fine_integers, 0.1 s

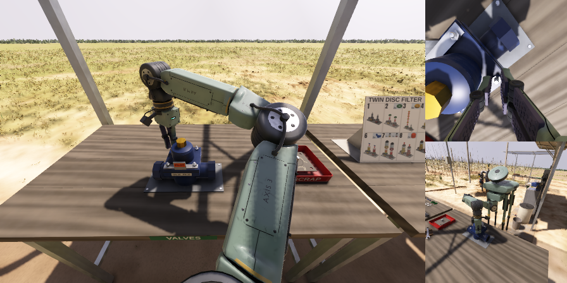R 688 150 138, -3 -3 -100, 66 75 -4, 15. Base. Camera 244 -1 465, 82 -1 -58, -1 -100 0
68844,15036,13787,-11010,-29240,646,1461,0,0,0

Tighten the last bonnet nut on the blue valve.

68843,15036,13287,-7742,-30204,588,1857,5,-5,-3
